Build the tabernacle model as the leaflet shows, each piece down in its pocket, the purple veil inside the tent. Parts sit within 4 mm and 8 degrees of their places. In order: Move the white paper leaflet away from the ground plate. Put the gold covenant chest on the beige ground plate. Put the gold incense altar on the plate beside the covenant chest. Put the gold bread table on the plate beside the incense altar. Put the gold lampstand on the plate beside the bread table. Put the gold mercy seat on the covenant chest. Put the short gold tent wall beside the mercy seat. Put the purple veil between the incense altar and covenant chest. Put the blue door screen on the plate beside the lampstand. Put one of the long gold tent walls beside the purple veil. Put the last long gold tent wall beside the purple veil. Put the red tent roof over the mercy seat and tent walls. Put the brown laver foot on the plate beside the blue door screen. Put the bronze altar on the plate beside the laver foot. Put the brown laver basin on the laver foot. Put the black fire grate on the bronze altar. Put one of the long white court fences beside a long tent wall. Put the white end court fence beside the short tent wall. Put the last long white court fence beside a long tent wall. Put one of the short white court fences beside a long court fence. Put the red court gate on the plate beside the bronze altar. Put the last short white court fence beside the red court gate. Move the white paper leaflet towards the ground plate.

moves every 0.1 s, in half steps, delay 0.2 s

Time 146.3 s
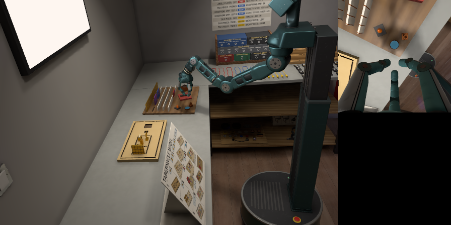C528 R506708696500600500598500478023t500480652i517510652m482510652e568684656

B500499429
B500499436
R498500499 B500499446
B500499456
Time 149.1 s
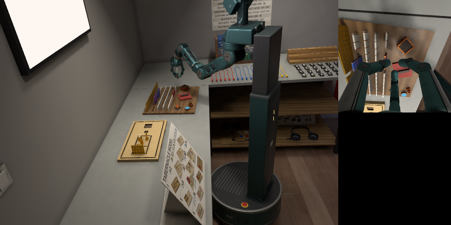C528 R490708776500600500584500446023t500480652i517510652m482510652e537684719

R499500497t500499500i501501500 B500500500
R487502486500496500500m499500500
R471506474503492499500
R452510459507490499500
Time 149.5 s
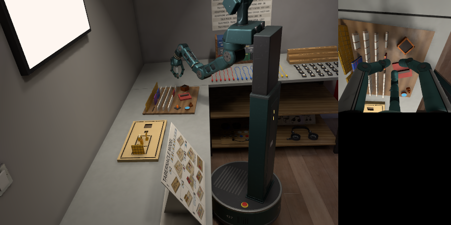C528 R489708776500600500584500446024t500480652i518510652m482510652e537684719

R437514444509486500500
R429516433512482504500
R424518429512480506500
R423520428512480506500
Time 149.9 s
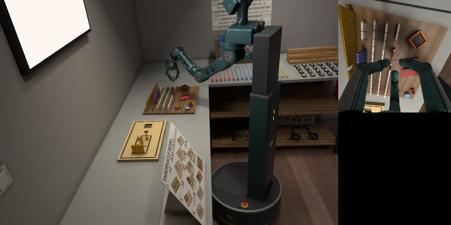C528 R478711766500600505589503454025t500479652i518510652m482511652e532686713

R423520428511480506500
R424522429511480506500
R426522430512480504500
R432522435510482503500
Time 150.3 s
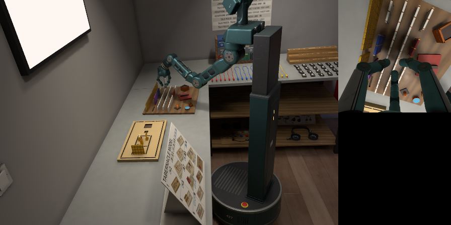C528 R461715751494599514595510469025t500479652i518510652m482511652e527692702

R443520445505484503500
R460516464504490502500
R477510479504494502500
R489506490
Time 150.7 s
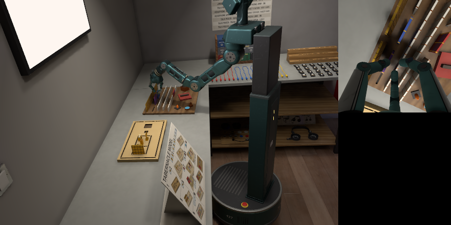C528 R447720738490598519597513482025t500479652i518510652m482511652e522693694

R496504495
hold
hold
hold
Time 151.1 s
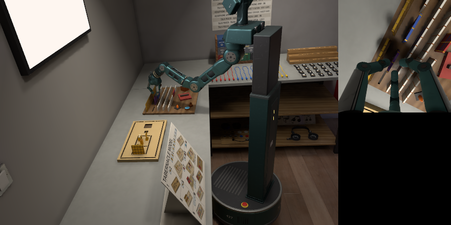C528 R445721736490597520598514484025t500479652i518510652m482511652e521693692

R499508502
R499516502
R498524499
R498526499
R500524500
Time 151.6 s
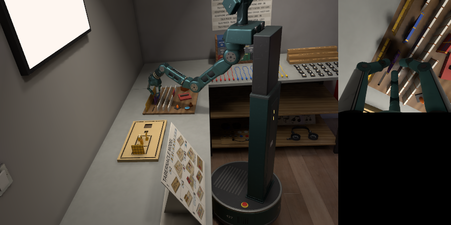C528 R445723736489597520598514484025t500479652i518510652m482511652e521694692

R500520500
R500514500
R500508500
R500504500
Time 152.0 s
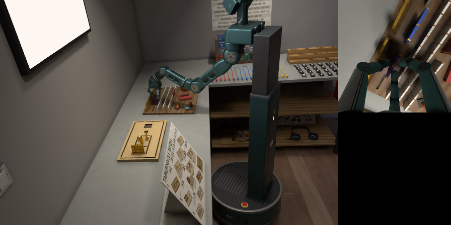C528 R444728736489597520598514484025t500479652i518510652m482511652e522695691

hold
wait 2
Rt500505500i496498500m504498500
hold
Rt500505500i496498500m504498500
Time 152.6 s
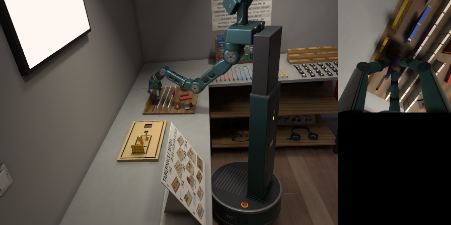C528 R444729736489597520598514484025t500479652i518510652m482511652e523695691

Rt500505500i496498500m504498500
Rt500505500i496498500m504498500
Rt500505500i496498500m504498500
Rt500500499i498499500m505497500
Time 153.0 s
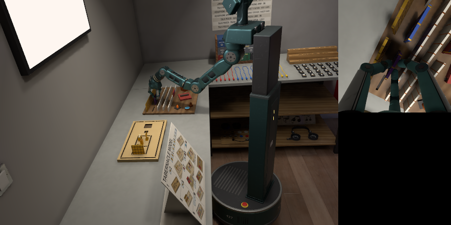C528 R444729736489597520598514484014t500486653i514508652m486508652e523695691

Rt500499499i500500499m505497499
R500502500498500499500m506496499
Ri501500500m506497499
Rm506497499
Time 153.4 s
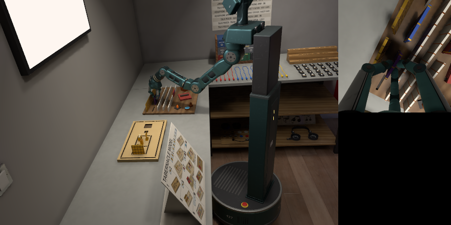C528 R444729736489597520598514484010t500486653i512507653m489506653e523695691

Rt500503498i498499499m504498497
Rt500507497i493496497m507496495
Rt500510495i490494494m511494492
Rt500510496
